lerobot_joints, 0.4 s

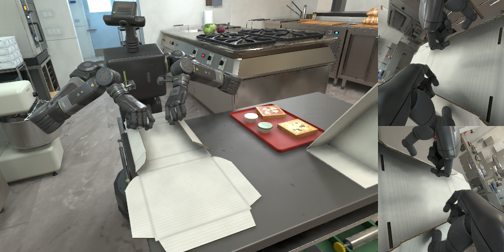R joints 82 35 -54 118 52 -83 20, 542 -79 882, 27 -9 -96, 70 70 13, 25, tips 19 20 105, 16 77 108, 6 44 75, -10 40 66, -21 39 60. L joints 85 35 -59 117 52 -81 22, 542 67 880, 27 10 -96, -70 70 -13, 29, tips 20 -16 107, 16 -77 108, 6 -43 74, -10 -40 66, -21 -39 60. Torso joints 144. Base. Camera 1316 -152 1279, -84 28 -46, 35 94 -6
{"right_j1.pos": 81.7, "right_j2.pos": 35.2, "right_j3.pos": -54.2, "right_j4.pos": 117.5, "right_j5.pos": 51.9, "right_j6.pos": -83.3, "right_j7.pos": 19.7, "right_grip.pos": 26, "right_thumb_x.pos": 19.0, "right_thumb_y.pos": 20.2, "right_thumb_z.pos": 105.2, "right_index_x.pos": 16.1, "right_index_y.pos": 76.5, "right_index_z.pos": 107.5, "right_middle_x.pos": 6.2, "right_middle_y.pos": 43.7, "right_middle_z.pos": 74.5, "right_ring_x.pos": -9.6, "right_ring_y.pos": 40.1, "right_ring_z.pos": 66.0, "right_little_x.pos": -21.3, "right_little_y.pos": 39.0, "right_little_z.pos": 59.6, "left_j1.pos": 84.7, "left_j2.pos": 34.9, "left_j3.pos": -58.6, "left_j4.pos": 117.0, "left_j5.pos": 51.9, "left_j6.pos": -81.4, "left_j7.pos": 22.4, "left_grip.pos": 31, "left_thumb_x.pos": 19.6, "left_thumb_y.pos": -15.8, "left_thumb_z.pos": 107.0, "left_index_x.pos": 16.3, "left_index_y.pos": -76.6, "left_index_z.pos": 107.6, "left_middle_x.pos": 6.2, "left_middle_y.pos": -43.5, "left_middle_z.pos": 74.1, "left_ring_x.pos": -9.6, "left_ring_y.pos": -40.2, "left_ring_z.pos": 66.4, "left_little_x.pos": -21.4, "left_little_y.pos": -38.7, "left_little_z.pos": 59.8, "t1.pos": 144.2, "forward.pos": 0.0, "left.pos": 0.0, "turn_left.pos": 0.0}

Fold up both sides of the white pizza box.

{"right_j1.pos": 82.4, "right_j2.pos": 41.6, "right_j3.pos": -49.6, "right_j4.pos": 118.9, "right_j5.pos": 58.1, "right_j6.pos": -83.1, "right_j7.pos": 15.8, "right_grip.pos": 27, "right_thumb_x.pos": 23.0, "right_thumb_y.pos": 16.1, "right_thumb_z.pos": 104.2, "right_index_x.pos": 15.8, "right_index_y.pos": 76.9, "right_index_z.pos": 107.3, "right_middle_x.pos": 6.2, "right_middle_y.pos": 43.7, "right_middle_z.pos": 74.6, "right_ring_x.pos": -9.7, "right_ring_y.pos": 40.1, "right_ring_z.pos": 66.1, "right_little_x.pos": -20.9, "right_little_y.pos": 39.5, "right_little_z.pos": 59.7, "left_j1.pos": 85.6, "left_j2.pos": 41.6, "left_j3.pos": -54.2, "left_j4.pos": 118.5, "left_j5.pos": 58.2, "left_j6.pos": -81.2, "left_j7.pos": 18.2, "left_grip.pos": 30, "left_thumb_x.pos": 22.1, "left_thumb_y.pos": -16.0, "left_thumb_z.pos": 105.8, "left_index_x.pos": 16.3, "left_index_y.pos": -76.7, "left_index_z.pos": 107.7, "left_middle_x.pos": 6.2, "left_middle_y.pos": -43.6, "left_middle_z.pos": 74.8, "left_ring_x.pos": -9.6, "left_ring_y.pos": -40.2, "left_ring_z.pos": 66.4, "left_little_x.pos": -21.2, "left_little_y.pos": -38.8, "left_little_z.pos": 59.9, "t1.pos": 144.7, "forward.pos": 0.0, "left.pos": 0.0, "turn_left.pos": 0.0}
